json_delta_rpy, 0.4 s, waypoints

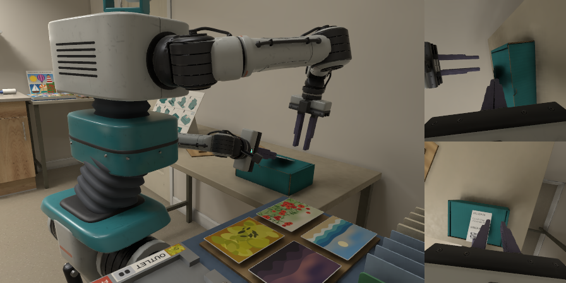R 587 -259 149, 2 11 -99, -13 -98 -12, 30. L 507 -188 113, 94 -13 -31, -30 4 -95, 0. Base. Camera -385 -635 415, 75 60 -26, 63 -78 2

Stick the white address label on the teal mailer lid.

{"right": {"position": {"x": 11.3, "y": 51.0, "z": -36.1}, "rotation": {"roll": -3.5, "pitch": 0.6, "yaw": 0.0}}, "left": {"position": {"x": -4.8, "y": 0.6, "z": -19.7}, "rotation": {"roll": 0.0, "pitch": 0.1, "yaw": -0.1}}, "base": {"forward": 0.2, "left": -0.1, "turn_left": 0.0}}
